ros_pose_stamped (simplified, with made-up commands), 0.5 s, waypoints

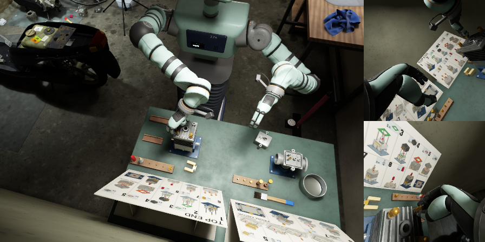R 596 -18 207, -1 0 -100, 72 -69 -1, 5, tips 11 30 105, 20 48 105, 5 46 105. L 508 260 242, 41 -13 -90, -86 26 -43, 37, tips 12 -14 105, 17 -64 105, 4 -64 106. Base. Camera 933 93 969, -45 -12 -89, -24 97 -1
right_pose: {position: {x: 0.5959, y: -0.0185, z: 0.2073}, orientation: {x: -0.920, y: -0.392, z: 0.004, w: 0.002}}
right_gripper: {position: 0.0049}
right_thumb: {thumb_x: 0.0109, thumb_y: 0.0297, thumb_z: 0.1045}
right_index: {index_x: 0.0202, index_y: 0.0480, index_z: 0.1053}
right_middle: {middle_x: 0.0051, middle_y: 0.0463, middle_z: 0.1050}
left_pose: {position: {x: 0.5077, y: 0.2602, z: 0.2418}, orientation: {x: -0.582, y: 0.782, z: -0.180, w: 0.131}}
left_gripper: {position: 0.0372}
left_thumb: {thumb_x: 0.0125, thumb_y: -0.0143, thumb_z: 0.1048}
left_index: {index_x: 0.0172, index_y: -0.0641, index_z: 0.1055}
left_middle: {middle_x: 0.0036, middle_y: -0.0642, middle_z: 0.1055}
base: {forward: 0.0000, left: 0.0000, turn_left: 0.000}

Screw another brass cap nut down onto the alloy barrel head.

right_pose: {position: {x: 0.5963, y: -0.0193, z: 0.2078}, orientation: {x: -0.810, y: -0.586, z: 0.005, w: -0.001}}
right_gripper: {position: 0.0156}
right_thumb: {thumb_x: 0.0116, thumb_y: 0.0235, thumb_z: 0.1045}
right_index: {index_x: 0.0203, index_y: 0.0548, index_z: 0.1056}
right_middle: {middle_x: 0.0049, middle_y: 0.0531, middle_z: 0.1051}
left_pose: {position: {x: 0.5082, y: 0.2591, z: 0.2419}, orientation: {x: -0.581, y: 0.783, z: -0.180, w: 0.131}}
left_gripper: {position: 0.0371}
left_thumb: {thumb_x: 0.0123, thumb_y: -0.0143, thumb_z: 0.1048}
left_index: {index_x: 0.0172, index_y: -0.0642, index_z: 0.1054}
left_middle: {middle_x: 0.0036, middle_y: -0.0643, middle_z: 0.1055}
